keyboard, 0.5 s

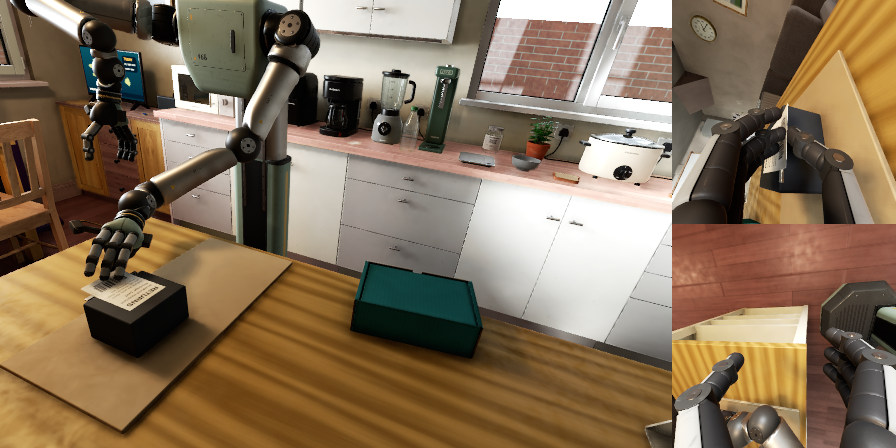R -632 313 997, -7 98 -19, 35 20 91, 93, tips 0 -57 145, 23 55 147, 0 54 146, -23 55 147. L -391 402 541, 21 18 -96, -29 95 11, 0, tips 0 9 145, 23 -12 147, 0 -4 144, -23 -11 146. Base. Camera 1313, 4 43 90, 100 -9 0

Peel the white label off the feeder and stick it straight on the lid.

L> a23 r14 w9 thumb 0 8 4 middle 0 -9 4
